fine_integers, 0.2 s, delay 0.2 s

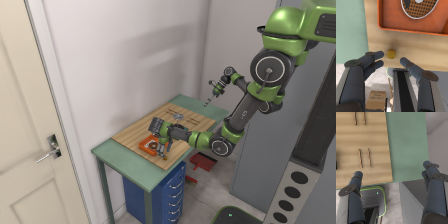R 530 -346 1024, 41 -11 -91, -3 -99 11, 126, tips 0 -75 145, 12 74 147, -12 74 146. L 525 196 914, 0 0 -100, 0 -100 0, 34, tips 0 26 145, 12 -25 146, -12 -25 146. Base. Camera -57 962 1795, 50 -68 -53, -80 -60 2
53036,-34601,102411,29607,-41,6309,12610,0,-7548,14547,1151,7391,14653,-1151,7432,14632,52453,19608,91445,31414,-35,-40,3442,0,2612,14548,1151,-2539,14612,-1152,-2542,14625,0,0,0

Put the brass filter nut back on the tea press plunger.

53052,-34583,102406,29606,-40,6305,12610,0,-7542,14551,1152,7432,14612,-1151,7393,14613,52433,19536,88721,31415,-38,-36,2794,0,2315,14546,1151,-2223,14611,-1151,-2139,14623,-1,0,1
